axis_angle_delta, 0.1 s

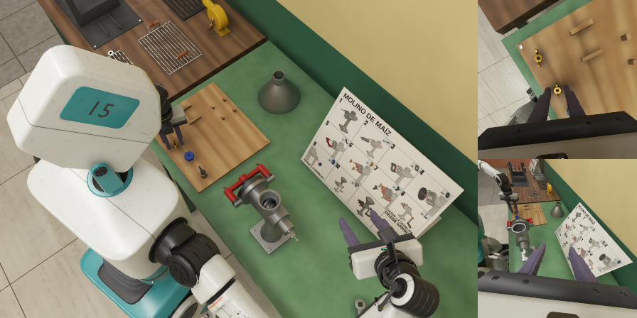R 341 -468 1156, 49 59 -64, 77 -64 0, 60. L 350 195 831, -1 0 -100, 84 -55 0, 35. Base. Camera -42 -536 2096, 33 36 -88, 62 -78 -9

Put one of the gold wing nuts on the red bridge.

left position: 0.0 0.0 -0.5; rotation: -0.37 -0.92 -0.11 0.2
base: 0.0 0.0 0.0
